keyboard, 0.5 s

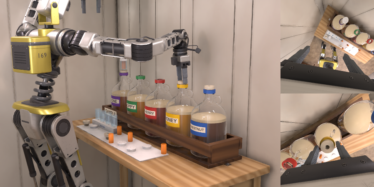R 198 260 1746, 8 100 3, 27 1 -96, 56. L -280 -82 2163, -1 100 0, 77 0 -64, 110. Base. Camera 589, 0 18 98, 100 1 0

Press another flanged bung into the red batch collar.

R> a10 r17 w5
